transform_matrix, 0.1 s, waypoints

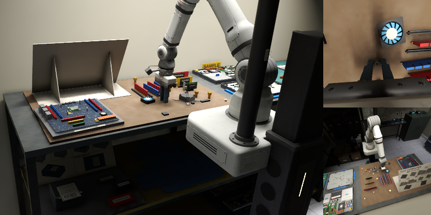R 498 90 875, 1 -1 -100, 100 2 1, 21. Base. Camera -696 832 1430, 78 -48 -39, -50 -86 6
matrix: -0.024 1.000 0.006 0.498 1.000 0.024 -0.005 0.090 -0.006 0.006 -1.000 0.875; gripper: 0.021
base: 0.000 0.000 0.000

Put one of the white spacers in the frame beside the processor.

matrix: -0.016 1.000 0.005 0.498 1.000 0.016 0.003 0.090 0.003 0.005 -1.000 0.875; gripper: 0.009
base: 0.000 0.000 -0.001
